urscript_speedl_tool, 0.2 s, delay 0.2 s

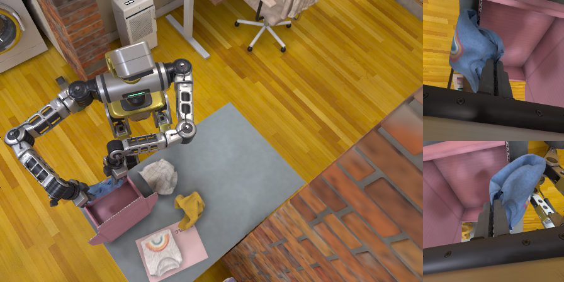R -388 1390 365, 35 93 10, -64 16 75, 4. L -302 1390 437, -15 94 -32, 63 -16 -76, 3. Base. Camera 1546, 8 90 42, 100 -8 0

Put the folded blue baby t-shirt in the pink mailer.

speedl(in_tool([0.034, -0.076, 0.101, 0.19, 0.00, -0.08]), a=5) # right
rq_move(248) # right
speedl(in_tool([0.037, 0.071, 0.099, -0.19, -0.01, 0.06]), a=5) # left
rq_move(251) # left
set_base([0.000, 0.000, 0.00])
